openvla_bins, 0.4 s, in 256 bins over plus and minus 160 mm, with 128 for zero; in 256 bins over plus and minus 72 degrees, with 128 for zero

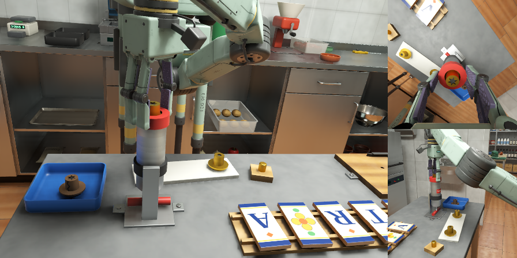R -68 -31 501, -9 91 40, -58 28 -76, 56. Camera 386, 9 -91 -41

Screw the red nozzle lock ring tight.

128 127 128 121 201 160 97
